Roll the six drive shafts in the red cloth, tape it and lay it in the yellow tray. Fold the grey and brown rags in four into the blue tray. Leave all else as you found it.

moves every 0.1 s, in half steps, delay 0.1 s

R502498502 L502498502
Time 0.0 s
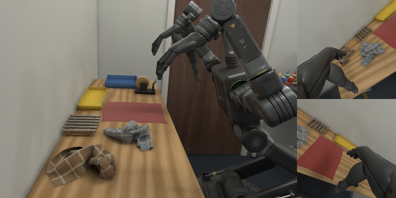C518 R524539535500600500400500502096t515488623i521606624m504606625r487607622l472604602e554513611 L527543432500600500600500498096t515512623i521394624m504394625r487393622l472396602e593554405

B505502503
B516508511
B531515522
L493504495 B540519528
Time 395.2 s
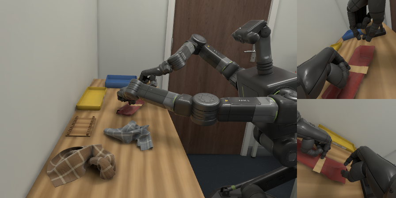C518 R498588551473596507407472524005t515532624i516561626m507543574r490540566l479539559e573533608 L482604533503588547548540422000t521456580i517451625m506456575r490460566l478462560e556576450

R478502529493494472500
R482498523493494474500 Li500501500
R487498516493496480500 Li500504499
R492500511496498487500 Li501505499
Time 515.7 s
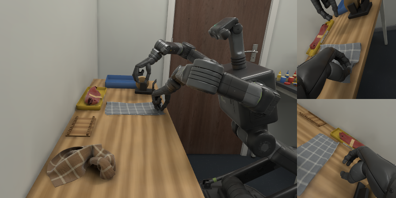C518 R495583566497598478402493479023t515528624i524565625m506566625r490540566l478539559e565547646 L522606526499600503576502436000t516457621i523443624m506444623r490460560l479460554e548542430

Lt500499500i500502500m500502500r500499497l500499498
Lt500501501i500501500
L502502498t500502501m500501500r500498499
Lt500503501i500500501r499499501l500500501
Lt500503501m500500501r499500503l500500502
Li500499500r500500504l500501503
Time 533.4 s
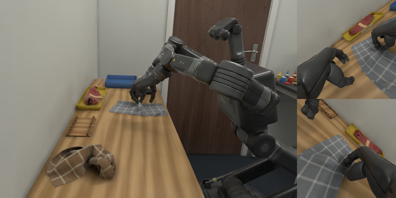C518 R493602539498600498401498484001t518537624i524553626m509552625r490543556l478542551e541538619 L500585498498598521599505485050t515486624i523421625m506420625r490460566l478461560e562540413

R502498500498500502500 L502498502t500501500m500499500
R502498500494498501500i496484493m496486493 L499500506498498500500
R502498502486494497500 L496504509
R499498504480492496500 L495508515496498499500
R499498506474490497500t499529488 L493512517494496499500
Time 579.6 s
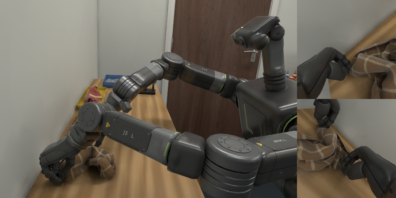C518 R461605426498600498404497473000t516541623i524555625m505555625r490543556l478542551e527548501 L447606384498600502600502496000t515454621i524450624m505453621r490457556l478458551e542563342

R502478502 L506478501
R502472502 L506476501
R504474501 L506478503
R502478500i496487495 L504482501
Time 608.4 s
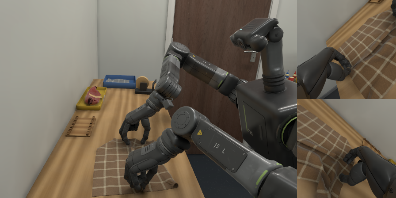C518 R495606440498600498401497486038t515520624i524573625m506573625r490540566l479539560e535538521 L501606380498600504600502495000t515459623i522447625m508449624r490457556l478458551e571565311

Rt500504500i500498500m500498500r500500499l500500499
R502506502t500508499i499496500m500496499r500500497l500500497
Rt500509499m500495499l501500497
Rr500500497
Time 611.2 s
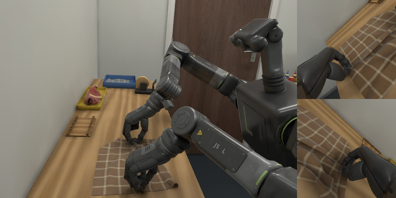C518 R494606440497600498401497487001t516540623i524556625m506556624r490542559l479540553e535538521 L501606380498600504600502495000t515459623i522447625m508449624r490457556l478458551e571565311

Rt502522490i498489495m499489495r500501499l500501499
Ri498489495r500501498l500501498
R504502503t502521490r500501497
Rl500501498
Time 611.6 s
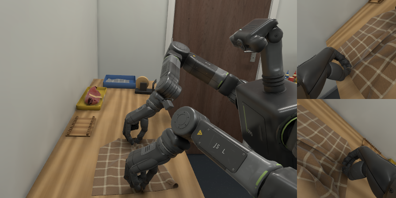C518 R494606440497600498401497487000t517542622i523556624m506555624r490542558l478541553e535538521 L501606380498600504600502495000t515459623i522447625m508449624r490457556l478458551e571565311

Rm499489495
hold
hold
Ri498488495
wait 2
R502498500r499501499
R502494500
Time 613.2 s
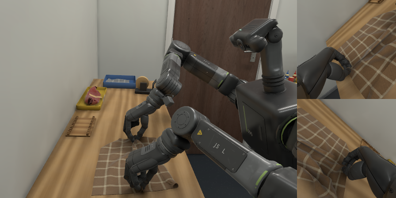C518 R495603440498600498401497486000t517543622i524555624m505553624r490543556l478542551e536537521 L501605380498600504600502495000t515459623i522447625m508449624r490457556l478458551e571565311

R502494502 L502490500
R504486503 L502482502
R504474503498498502500 L500470502500498502500
R506466503496498501500 L500460502502498502500
R505460505495498503500 L500452500502496502500e500480502
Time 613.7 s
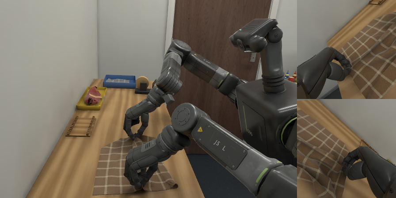C518 R495601441497600498401497486000t517543622i524555624m505553624r490543556l478542551e537536522 L501603380497600504600503495000t515459623i522447625m508449624r490457556l478458551e571564311

R505456505 L502450500502496502500e499476504
R505456505498500502500 L502450502501496504500
R503452505495500503500 L500450502
R503452505 L502450500501498504500
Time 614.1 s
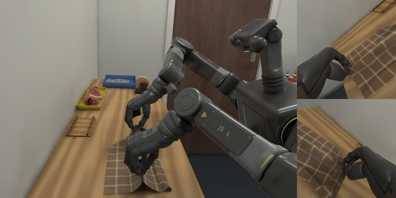C518 R495592441496600495401495485000t517543622i524555624m505553624r490543556l478542551e539533524 L501593380495600505600505498000t515459623i522447625m508449624r490457556l478458551e571560312

R503450505499500504500e515480505 L502448502501498504500
R504450503499500504500e516478503 L504448501501498504500
R504450503499500504500e514480501 L504448501501498504500
R503450505497500504500 L504450501499498504500
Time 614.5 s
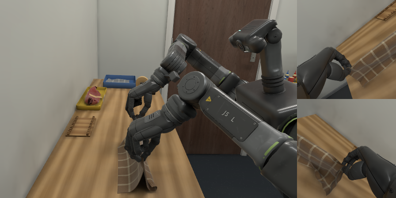C518 R496583442493600494401492485000t517543622i524555624m505553624r490543556l478542551e543529526 L501583380492600506600508500000t515459623i522447625m508449624r490457556l478458551e571556312

R503450505497500504500 L504450503499498504500
R501450504499500504500 L502450502501498504500
R501448504499500506500 L502450500501498504500
R504452503 L504452501501498504500e503478507
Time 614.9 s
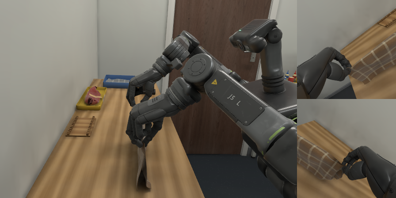C518 R496572442491599492402489485000t517543622i524555624m505553624r490543556l478542551e545526527 L501573380489599507599511501000t515459623i522447625m508449624r490457556l478458551e571553313

R504456503497500504500 L504456501499498504500
R504466503 L504466501
R501478504500500502500 L502478500500500502500
L500488500
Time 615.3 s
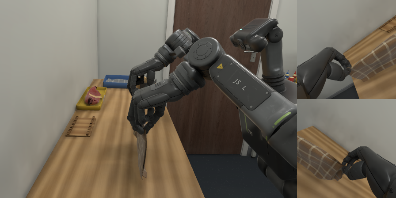C518 R496564442488599491402487485000t517543622i524555624m505553624r490543556l478542551e547523527 L502564380487599507599513502000t515459623i522447626m508449624r490457556l478458551e571549315

R502494502
hold
hold
hold
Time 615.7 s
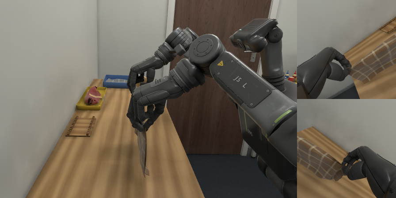C518 R496563442488599491402486485000t517543622i524555624m505553624r490543556l478542551e548523527 L501563380486599507599514502000t515459623i522447626m508449624r490457556l478458551e571548315

hold
hold
hold
hold
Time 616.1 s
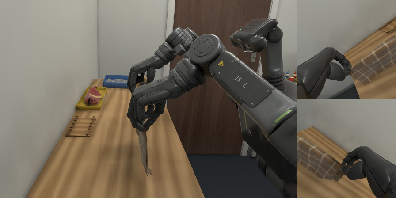C518 R496563442488599491402486485000t517543622i524555624m505553624r490543556l478542551e548523527 L501563380486599507599514502000t515459623i522447626m508449624r490457556l478458551e571548315

hold
hold
hold
hold
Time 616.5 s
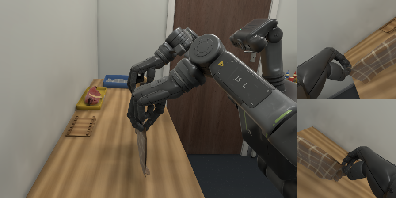C518 R496563442488599491402486485000t517543622i524555624m505553624r490543556l478542551e548523527 L501563380486599507599514502000t515459623i522447626m508449624r490457556l478458551e571548315

hold
hold
hold
hold
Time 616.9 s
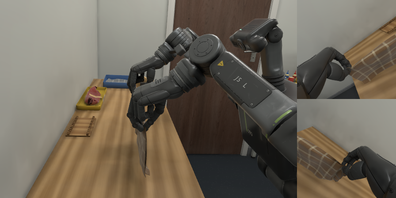C518 R496563442488599491402486485000t517543622i524555624m505553624r490543556l478542551e548523527 L501563380486599507599514502000t515459623i522447626m508449624r490457556l478458551e571548315

hold
hold
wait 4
R508498499500504500500 L498496502500502500500
R515498497500506502500 L492496501500508502500
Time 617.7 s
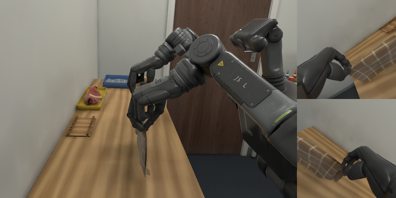C518 R496563442488599491402486486000t517543622i524555624m505553624r490543556l478542551e548523527 L501563380486599507599514502000t515459623i522447626m508449624r490457556l478458551e571548315

R523498494500510502500 L484498501500514502500
R532498492500514500500 L475498502500520502500
R539498489502518500500 L471498503500524502500
R543498488502518502500e495490471 L469498502500526502500
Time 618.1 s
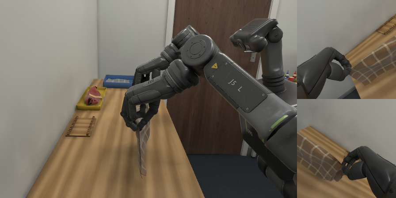C518 R501563441486599493401486494000t517543622i524555624m505553624r490543556l478542551e549521525 L497563380486599508599514491000t515459623i522447626m508449624r489457556l478458551e570550315

R543496486502518502500e493492470 L467496500500526502500
R541498487502518500500 L467498502500528502500
R541496485502520500500e497484463 L469496504500528502500
R542498483502520500500e487494459 L471498505500526502500
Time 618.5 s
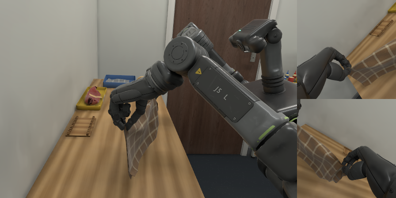C518 R509562438484599496401484507000t517543622i524555624m505553624r490543556l478542551e549517519 L490563380487599510595515471000t515459623i522447626m508449624r490457556l478458551e568552316

R539500477502518500500 L472498509497526504500
R536500472502518500500 L473500513497528504500
R534500470502518500500 L475498516499528504500
R534498468502518500500 L477496516500526502500
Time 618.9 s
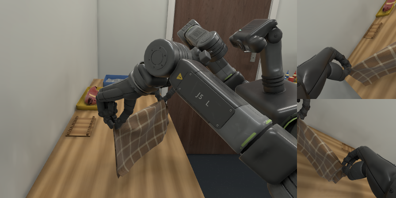C518 R517563433483599499403484520000t517543622i524555624m505553624r490543556l478542551e548515509 L483563382488599512587516453000t515459623i522447626m508448624r489457556l478458551e564554318

R534498468502518500500 L477498516500526502500
R534498468502520500500 L476500518499526504500e476498522
R533500465502520500500 L478500518499526504500e473502524
R531500463502518500500 L480498521497526504500e471504527
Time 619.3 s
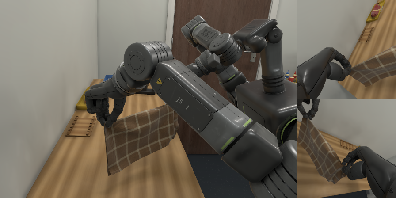C518 R524563426483598503407483533000t517543622i524555624m505553624r490543556l478542551e550511496 L478563385489598513576517438000t515459623i522447625m508448624r489457556l478458551e558555322

R527502462502518498500 L483500525498528502500i498515494e468508531
R523500464502518498500 L485498528500528502500e470500533
R521500461502518500500 L488500530500526502500
R520500459500518500500 L490500533500526502500t503475489m497512494
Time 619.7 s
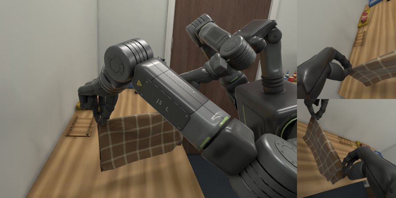C518 R529563418484598507412483545000t517543622i524555624m505553624r490543556l478542551e552509482 L474564390490598515562518424000t515459623i524449625m508448624r490457556l478458551e552556328

R517504460500516500500 L490504531498524502500
R515502464500514498500 L488502530498524502500t503474488
R513500474500510500500 L494500523500518502500i496514494
R511500484500508500500 L497498516500512500500
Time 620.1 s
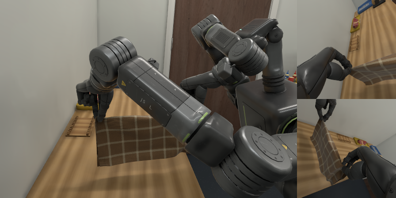C518 R532564409486599510418483555000t517543622i524556624m505553624r490543556l478542551e555510470 L472565396492598515547517414000t515459623i524449625m509448625r489457556l478458551e547556335

L501496508
Lm496513493
hold
hold
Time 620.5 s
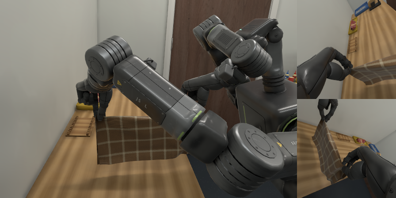C518 R533564408486598510420482557000t517543622i524556624m505553624r490543556l478542551e556511466 L471564397493598516544517412000t516459623i526451625m509448625r489457556l478458551e545556338

hold
Lt503473488
hold
hold
hold
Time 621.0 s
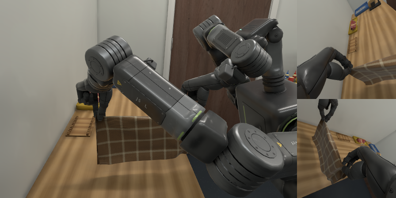C518 R533564408486598510420483557000t517543622i524556624m505553624r490543556l478542551e556511466 L471564397493598516544517412000t516459624i527450625m509448625r489457556l478458551e545556338

hold
R501502504 L499504504
R497510508 L497510506
R492522513 L494522511
R489530516 L491528515
R488532520 L490534521
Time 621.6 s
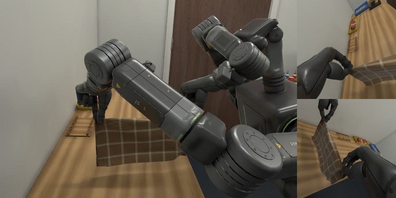C518 R532567409486598510420483557000t517543622i524556624m505553624r490543556l478542551e555511467 L471567398493598516544517412000t516459624i527450625m509448625r489457556l478458551e545557338

R489532526e472520517 L491534525
R492530531e464528520 L494530531
R496530534e467524524 L495530536
R497528536 L497526538
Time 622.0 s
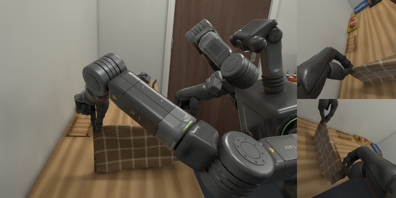C518 R529574413486598510419483557000t517543622i524556624m505553624r490543556l478542551e549515471 L468575403493599516545517412000t516459624i527450625m509448625r490457556l478458551e543561340

R497528536 L497528536e492508513
R497528538 L497528536
R497530538 L497528536
R497528536 L497528536
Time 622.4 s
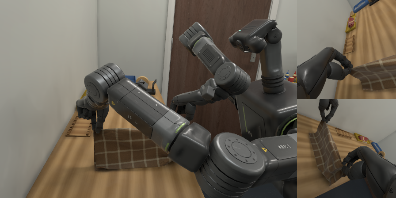C518 R528581421486598510419483557000t517543622i524556624m505553624r490543556l478542551e545517476 L467581410493598516545517412000t516459624i527450625m509448625r489457556l478458551e541563342

R497528536 L497528536
R497528536e496498524 L497528538
R497528536e498496522 L495528536
R497526538e496502524 L497526536
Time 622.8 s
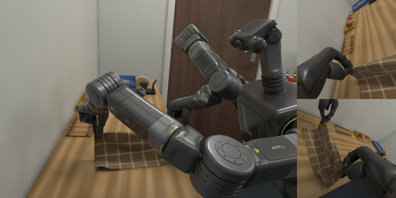C518 R527587428486599510419483557000t517543622i524556624m505553624r490543556l478542551e543518482 L466587417493599516545517412000t516459624i527450625m509448625r490457556l478458551e539566346

R497528540 L497528538
R495526538 L495528540
R497524538 L495524540
R497524538 L497522538
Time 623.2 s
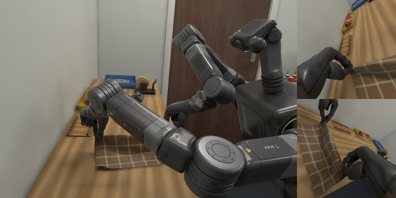C518 R525593436486599510419483557000t517543622i524556624m505553624r490543556l478542551e542519487 L465594425493599516545517412000t516459624i527450625m509448625r489457556l478458551e537569350

R497524540 L497522538
R497524540 L497524538
R497524538 L497526538
R497524536 L497524538
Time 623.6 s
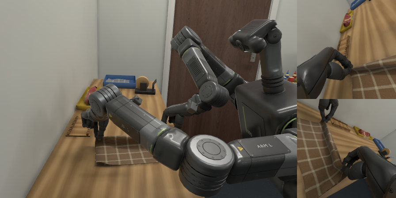C518 R524599444486599510419483557000t517543622i524556624m505553624r490543556l478542551e540521493 L464599433493599516545517412000t516459624i527450625m509448625r490457556l478458551e535571355

R498522534 L498522534e493504527
R499516526 L499516526
R499510516 L499508516
R501504508
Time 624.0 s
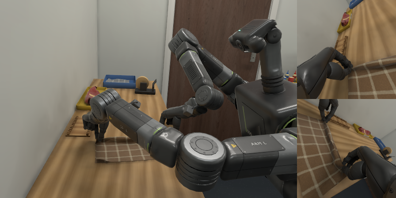C518 R523604450486599510419483557000t517543622i524556624m505553624r490543556l478542551e538524499 L463604440493599515545517412000t516459624i527450625m509448625r489457556l478458551e533572360

hold
hold
L502498500
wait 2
R502498498 L502498498
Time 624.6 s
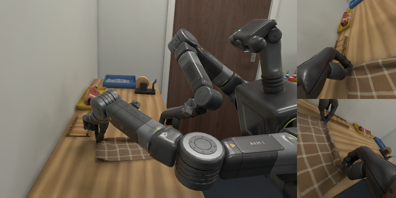C518 R523604451486598510419483557000t517543622i524556624m505553624r490543556l478542551e538524499 L462605441493599516545517412000t516459624i527450625m509448625r489457556l478458551e533572361

hold
hold
hold
Ri497488496 L500498502
R502498502t501512495i498494498m501496497r500499502l500499501 Lt502483492i495505497m497507495r500500502l501501501
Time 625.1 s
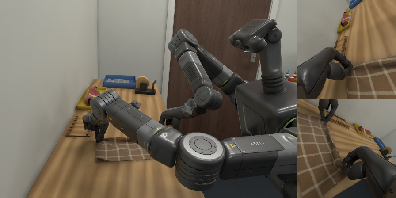C518 R523604451486598510419483557000t517543622i524556624m505553624r490543556l478542551e538524499 L462605441493598516545517412000t516459624i527450625m509448625r489457556l478458551e533573361

R499498504t499495500i499505500m501507500r500498505l501497503 L501498504t500502499i497492500m498494499r500501504l501501503
R499498506t498483502i500512500m501515501r501496507l501498505 L501496504t500515500i499482500m498484500r500501506l501502504
R499496504t498480503i500513501m501516502r500498507 L499496506t500519501m499483501r500501504l501502507
R499496504l500500503 Li499486500
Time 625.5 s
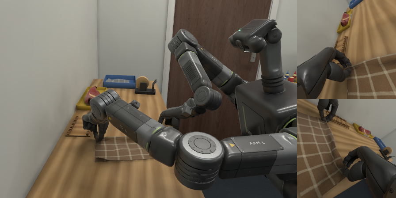C518 R523604452486599510419483557014t516534623i523563625m506563624r490540561l478540555e538524500 L462605441493599516545517412012t515465623i524439625m507438624r490459561l478460555e533573362

R497496504t500494500i500504500m500504500r500501503 L501498504t500507501i499494500m500495501r500500502
R497498506t500499500r500500502l500500502 L501498504t500501500i499498500r500500502
Rm500499500 L501498506m500501500r500500502
R501498504r500500501l500500502 Lt500499500r500500502
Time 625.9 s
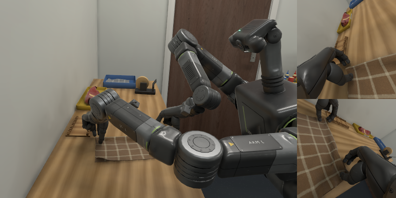C518 R522604453486598510419483557030t515524624i523570625m506570625r490540566l478540558e538524501 L462605442493598516545517412031t515476624i524430625m506430626r490459564l479461559e533572363

R502498502 L502496502
Rl501500501
Lr500501501
Rl501499501
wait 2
R502488500t500494500i500505500m500506500 L502488498500498500500t500506500i500495500m500494500
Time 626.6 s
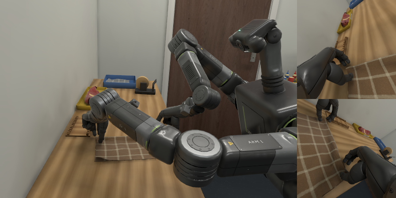C518 R522604453486598510419483557030t515524625i523570625m506569625r490540566l479539560e538524502 L461604443493598516545517412030t515476624i524430625m506431625r490460566l479461559e532572364

R502476500500496500500t500493500i500507500m500507500 L505476497500496500500t500511500i500489500m500489500
R498464502500492500500 L512460488500490500500i500490500
R491462502500486500500e519482532 L520454479498486500500
R483468503498482498500 L527458466498478498500
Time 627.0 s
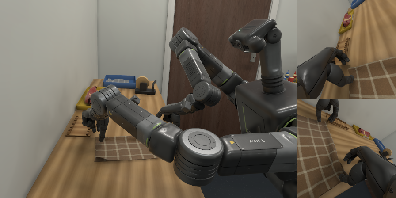C518 R522600453486599510418483554042t515519625i523576625m506576625r490540566l479539560e540522504 L462600442492599515548517414048t515484624i524421625m506422625r490460566l479461559e533570362

R477478504496478497500 L532468457499472496500
R473484505497476495500 L538474450499470494500
R473484505497476495500 L538474448497468493500e527466444
R473484503496476497500 L540474448497468495500e530464447
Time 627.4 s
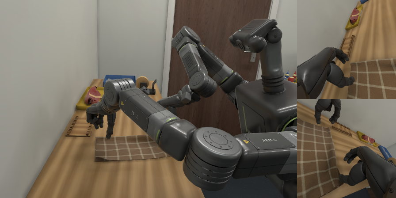C518 R517595454487599506410486542044t515518625i523577625m506576625r490540566l479539560e543522513 L468593433492599513563515424052t515486624i524420625m506420625r490460566l479461559e537564350

R473486503496476497500 L540476448497468495500e529468452
R473490501496476497500 L542480451499468494500e528476456
R473492501497476495500 L541486453499468494500e528480460
R474494497497478495500 L542490457499468494500e527482464
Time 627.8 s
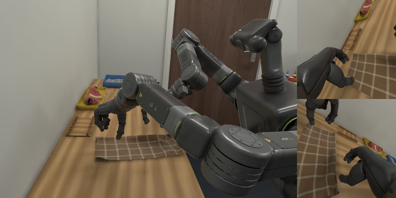C518 R511593454489599502404489526044t515518625i523577625m506576625r490540566l479539560e544525523 L477589422493599510580511441052t515487624i524420625m506420625r490460566l479461559e544557339

R476498496496478497500 L544496459499468494500e526486468
R477500494496478497500 L544500459501468494500e526488470
R474498495498478498500 L544500461501468496500
R476502496499480496500 L544502461499468494500
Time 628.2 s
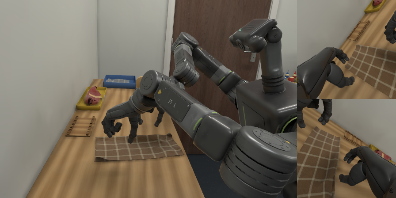C518 R505593453492600498401492510044t515518625i523577625m506576625r490540566l479539560e545528529 L485588413495599509592508461052t515487624i524420625m506420625r490460566l479461559e550554332

R474500495497480495500 L544500461499470494500
R477500494497480495500 L544500461499470494500
R479498494496480497500 L543500465499470494500
R485498495498484498500 L533498474501478496500
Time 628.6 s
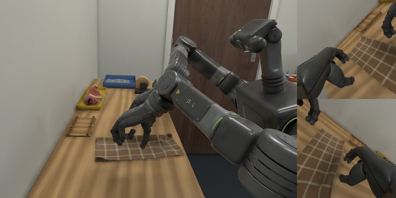C518 R500593452496600496400496495044t515518625i523577625m506576625r490540566l479539560e544533532 L495589405496600508598505482052t515487624i524420625m506420625r490460566l479461559e555552326

R488498498498490498500 L521498484500486498500
L512500492498492498500
hold
L502498500
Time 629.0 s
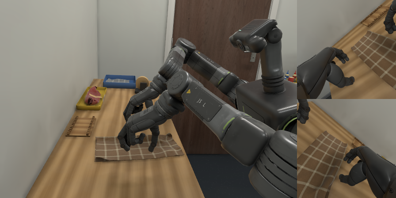C518 R497593451498600495401498487044t515518625i523577625m506576625r490540566l479539560e543535533 L499589401497600507600503495052t515487624i524420625m506420625r490460566l479461559e558552324

hold
R502498500
hold
R500500498500498500500
R501504492502496500500
